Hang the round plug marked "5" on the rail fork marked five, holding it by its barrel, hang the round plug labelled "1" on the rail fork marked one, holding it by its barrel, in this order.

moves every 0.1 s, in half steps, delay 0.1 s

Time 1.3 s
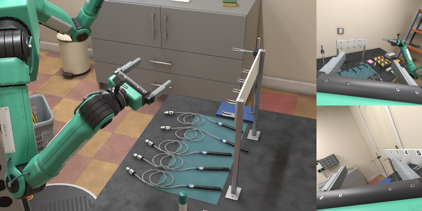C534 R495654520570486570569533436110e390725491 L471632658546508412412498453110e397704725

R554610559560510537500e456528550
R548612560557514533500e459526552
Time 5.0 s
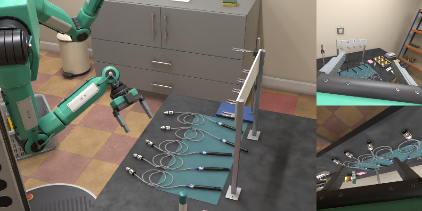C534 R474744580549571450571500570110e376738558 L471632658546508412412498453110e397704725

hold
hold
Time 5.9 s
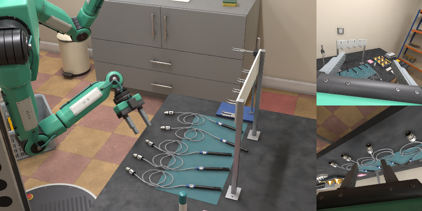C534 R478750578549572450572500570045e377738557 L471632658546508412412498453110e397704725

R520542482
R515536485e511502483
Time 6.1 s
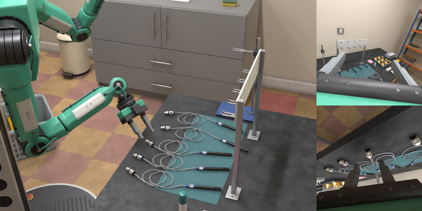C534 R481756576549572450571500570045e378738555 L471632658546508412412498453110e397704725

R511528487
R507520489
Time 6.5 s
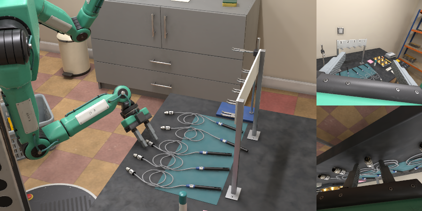C534 R484762573549572450571500570045e379738552 L471632658546508412412498453110e397704725

hold
hold
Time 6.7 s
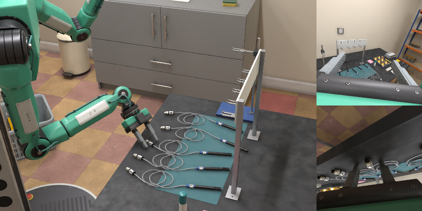C534 R484763573549572451571500570045e379738552 L471632658546508412412498453110e397704725

R498498498500500500460
R498498498500500500460
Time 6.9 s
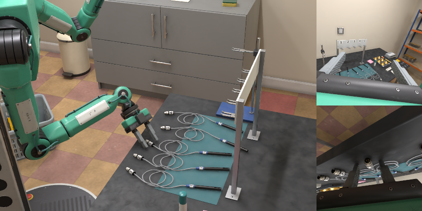C534 R484763573549572451571500570045e379738552 L471632658546508412412498453110e397704725

R498498498500500500460
R498498498500500500478
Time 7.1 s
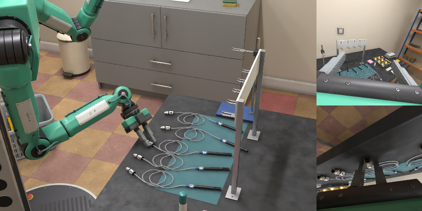C534 R484763573549572450571500570015e379738552 L471632658546508412412498453110e397704725

hold
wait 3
R500488498
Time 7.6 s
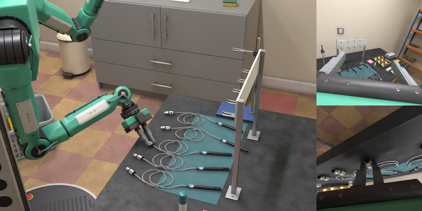C534 R484763573549572450571500570015e379738552 L471632658546508412412498453110e397704725

R500472496500498500500
R501448494494492503500
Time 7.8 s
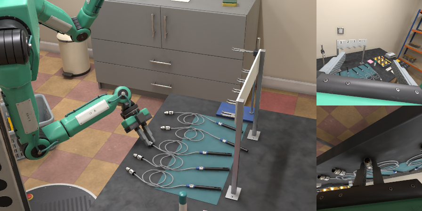C534 R484762573549572450571500570015e379738552 L471632658546508412412498453110e397704725

R505428489489484507500
R511418485477470514500e542502474
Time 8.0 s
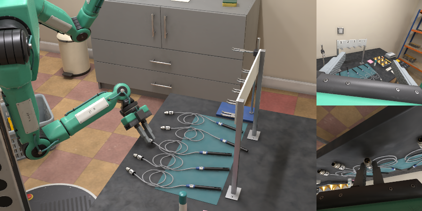C534 R484757572550571451569502572015e380739552 L471632658546508412412498453110e397704725

R513422483468458519500e552502455
R514428481462452522500
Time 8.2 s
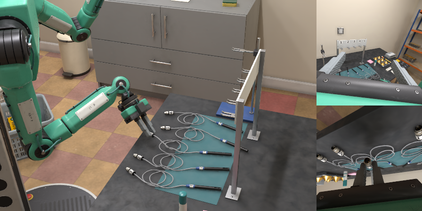C534 R485748571552570451561511579015e384739550 L471632658546508412412498453110e397704725

R514436481460452522500e539498466
R514440479460452522500e527498484
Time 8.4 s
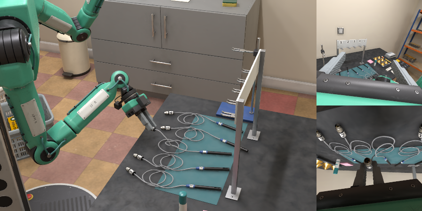C534 R487740570555568451544527586015e389739544 L471632658546508412412498453110e397704725

R516440478460454522500e520498496
R518440476458454520500e527496486
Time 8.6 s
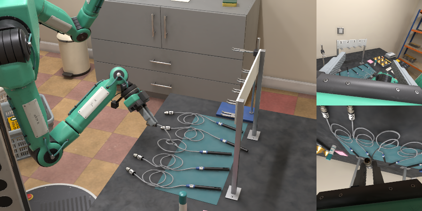C534 R489734567558565451525543587015e392739542 L471632658546508412412498453110e397704725

R518440474456454520500e527496484
R520442472456456520500e532496477
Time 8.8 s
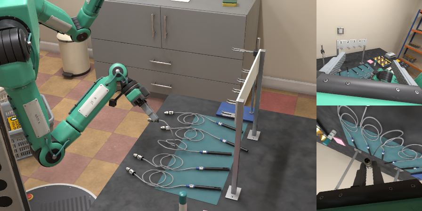C534 R491727565561563452506557582015e395738541 L471632658546508412412498453110e397704725

R521442470456456520500e530494481
R521442468453456518500e537492465
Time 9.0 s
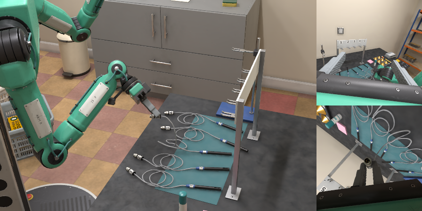C534 R493721563565560453488569571015e398738538 L471632658546508412412498453110e397704725

R521444468453458518500e549486445
R521448466451460518500
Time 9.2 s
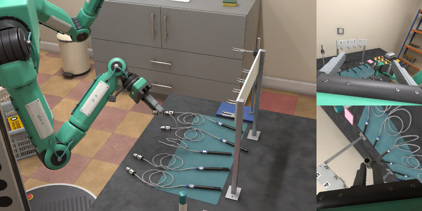C534 R496715559568557454472578555015e401737535 L471632658546508412412498453110e397704725

R523448466449458519500
R525450466449460519500
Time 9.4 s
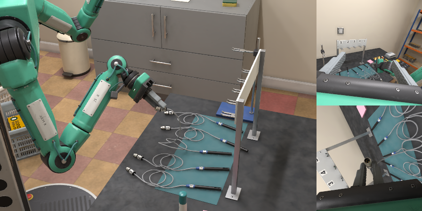C534 R498709556571554455459584535015e407735528 L471632658546508412412498453110e397704725

R525450464451462516500
R525452464449462517500
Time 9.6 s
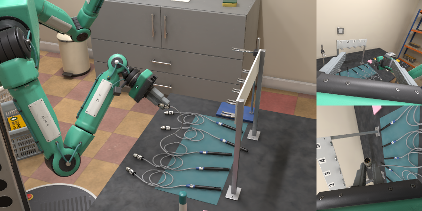C534 R501704552574551456449585512015e413731519 L471632658546508412412498453110e397704725

R525454464449462517500
R525456464447462517500
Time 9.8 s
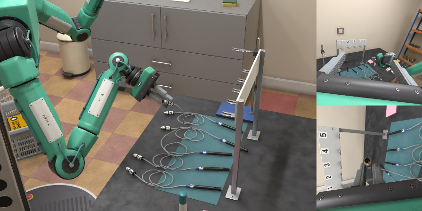C534 R504699548577547458444582488015e418727510 L471632658546508412412498453110e397704725

R527458463447464515500
R527460465447466513500
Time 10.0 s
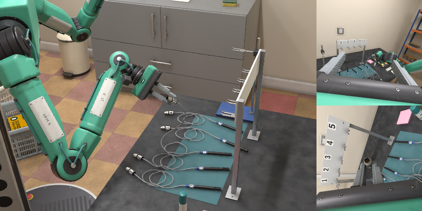C534 R507694544580545460442573465015e423721501 L471632658546508412412498453110e397704725

R527462465445466513500
R527464465445466513500
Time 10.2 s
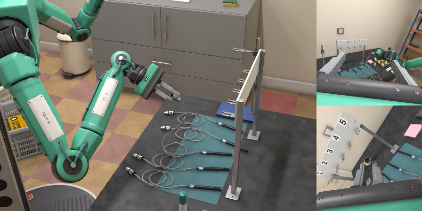C534 R511690541583541462444561444015e426714492 L471632658546508412412498453110e397704725

R529468467445468513500
R529470467443470511500
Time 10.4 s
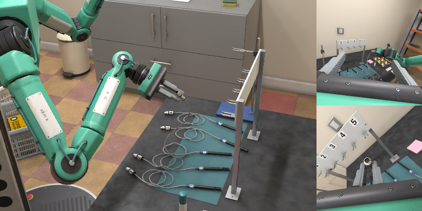C534 R514686537586538464450544426015e428706483 L471632658546508412412498453110e397704725

R531470469445470509500
R537472469451474508500
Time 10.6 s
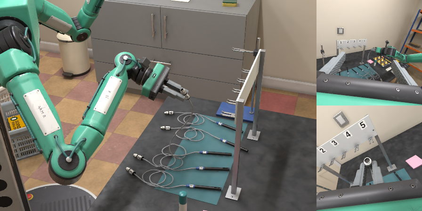C534 R518683533588534467457524413015e429697475 L471632658546508412412498453110e397704725

R541474468460480506500
R536480475478488502500
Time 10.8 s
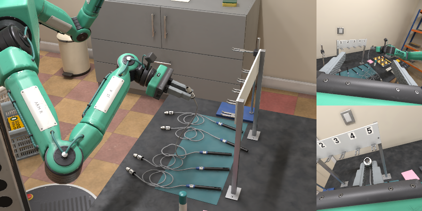C534 R522680530590531469466506406015e429690469 L471632658546508412412498453110e397704725

R525488486492496501500
R510494495
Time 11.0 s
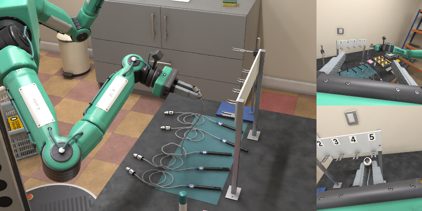C534 R526678527591530471471496404015e429685466 L471632657546508412412498453110e397704725

hold
hold
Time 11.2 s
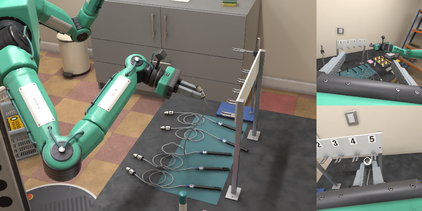C534 R528678526591530471471495404015e430685466 L471632657546508412412498453110e397704725

hold
R498496498
hold
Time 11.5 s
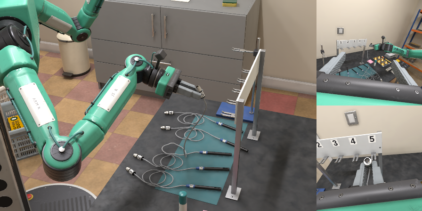C534 R528678526591530471471495405015e429685466 L471632658546508412412498453110e397704725

R500500500
R506506497
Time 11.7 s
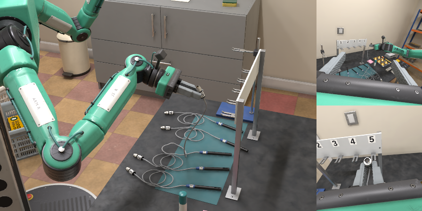C534 R528678526591530471471495405015e429684466 L471632658546508412412498453110e397704725

R513514491
R523524484
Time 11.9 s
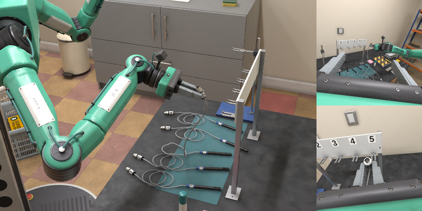C534 R529678525591530471471495405015e429685466 L471632658546508412412498453110e397704725

R530526479503500508500
R534524479508498521500
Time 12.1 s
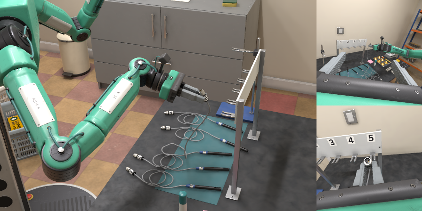C534 R531681524591530470471495405015e429685466 L471632658546508412412498453110e397704725

R533516483511498529500
R529508485511500531500
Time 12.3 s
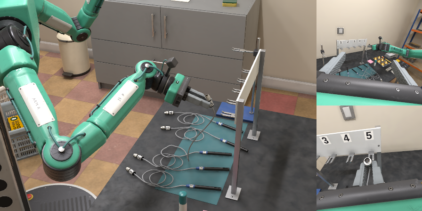C534 R535684521588537472471496404015e430684466 L471632657546508412412498453110e397704725

R525502490511500531500
R521498490510500527500
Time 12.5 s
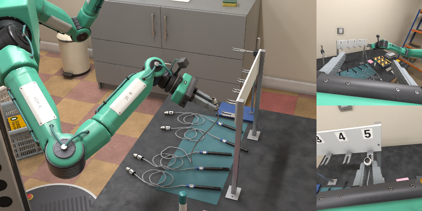C534 R539686519583549473472496404015e433683468 L471632657546508412412498453110e397704725

R519498492510500523500
R519498492508500521500
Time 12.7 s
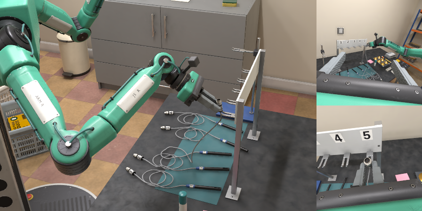C534 R542686518578558476472497404015e436681469 L471632658546508412412498453110e397704725

R519496492505500516500
R517498492503500512500
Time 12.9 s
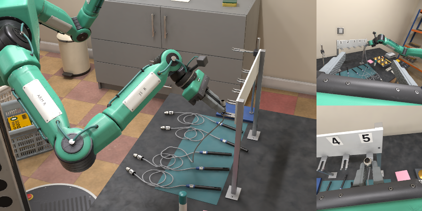C534 R544686517572565478472498404015e439681471 L471632657546508412412498453110e397704725

R516500495503500508500
R512502495
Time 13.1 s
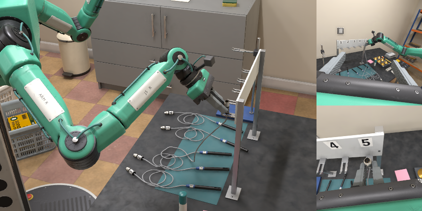C534 R546686516569569479472498404015e441680472 L471632658546508412412498453110e397704725

R508504495
R502506496
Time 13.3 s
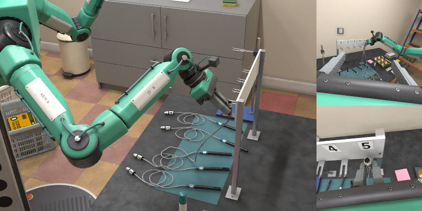C534 R548687516568570479472499404015e442680473 L471632658546508412412498453110e397704725

R498504498
hold
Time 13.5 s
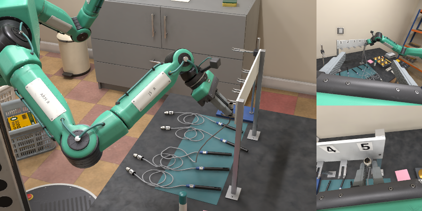C534 R549688515568570479472499404015e442680473 L471632658546508412412498453110e397704725

hold
R498502500500500502530 L498498500
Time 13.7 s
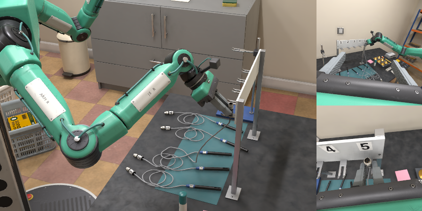C534 R549688515568570479472499404015e442680473 L471632658546508412412498453110e397704725

hold
hold
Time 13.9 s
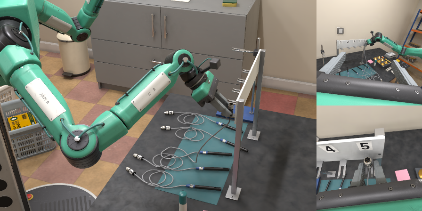C534 R549688515568571479472498404033e442680473 L471632658546508412412498453110e397704725

hold
hold
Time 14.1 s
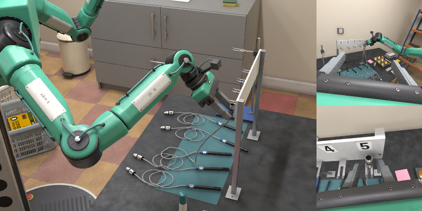C534 R549688515568571479472498404045e442680473 L471632657546508412412498453110e397704725

hold
hold
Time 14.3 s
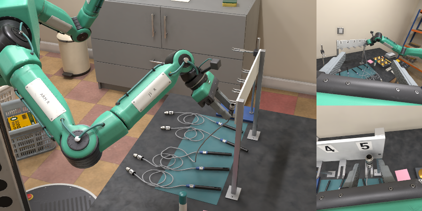C534 R549688515568571479472498404045e442680473 L471632657546508412412498453110e397704725

R498496502
R496496504
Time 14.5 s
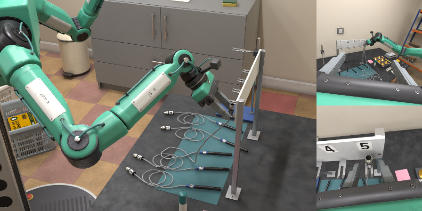C534 R549688515568571479472498404045e442680473 L471632657546508412412498453110e397704725

hold
hold
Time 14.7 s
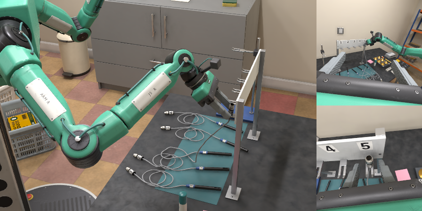C534 R549688516568571479472498404045e442680474 L471632657546508412412498453110e397704725

hold
hold
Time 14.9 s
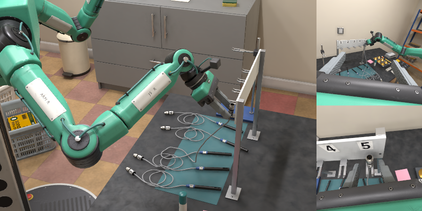C534 R549688516568571479472498404045e442680474 L471632657546508412412498453110e397704725

R486496505
R473496512e494508501
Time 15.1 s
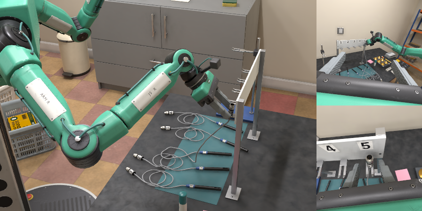C534 R548688516568571479472498404045e442680474 L471632657546508412412498453110e397704725

R452496524e490510497
R433500538e486512495
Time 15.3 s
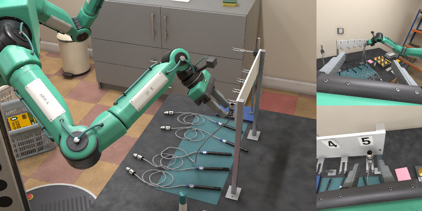C534 R545688518568571479472499404045e441681473 L471632657546508412412498453110e397704725

R419506556
R408514571500498498500
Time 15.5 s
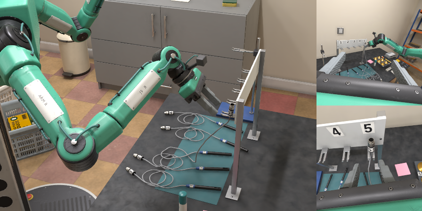C534 R537688522568570479472499404045e439682472 L471632657546508412412498453110e397704725

R405522583500496498500
R410530589500494498500
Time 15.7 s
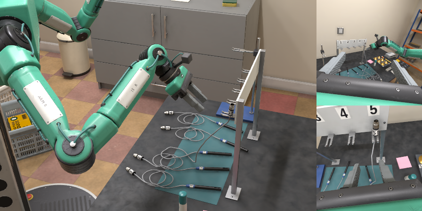C534 R527690530569569480473499404045e438684472 L471632657546508412412498453110e397704725

R416538592500494498500
R420542594500494498500e508554549
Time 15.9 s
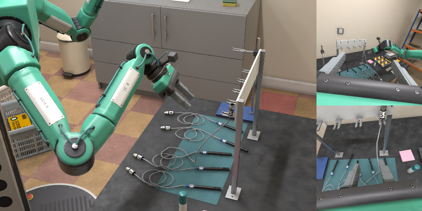C534 R518693540570569481475499403045e437687474 L471632658546508412412498453110e397704725

R426546595500494500500e509560559
R430550597500496500500
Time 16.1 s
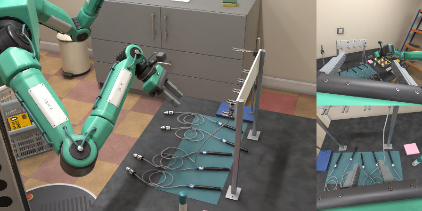C534 R510698550571568483477499403045e438692478 L471632658546508412412498453110e397704725

R434554594500496498500
R438560594500494498500
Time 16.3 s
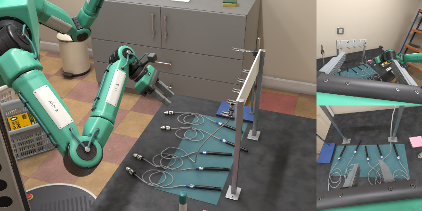C534 R503704561572568484479499402045e439699485 L471632658546508412412498453110e397704725

R444566593502494498500
R448570593502494498500
